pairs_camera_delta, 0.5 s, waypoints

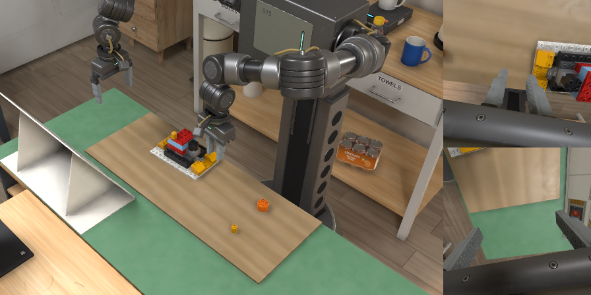R -328 -174 1665, -3 75 66, -63 50 -59, 110. L -19 15 1572, -3 75 66, -68 -51 54, 29. Base. Camera 1172, 3 -75 -66

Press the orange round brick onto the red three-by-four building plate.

R: position x=+0 y=+0 z=+0 rotation rx=+0.0 ry=+0.0 rz=+0.0 | L: position x=+132 y=+108 z=-45 rotation rx=+0.0 ry=-1.4 rz=-1.9 | base forward=+0 left=+0 turn_left=+0.0
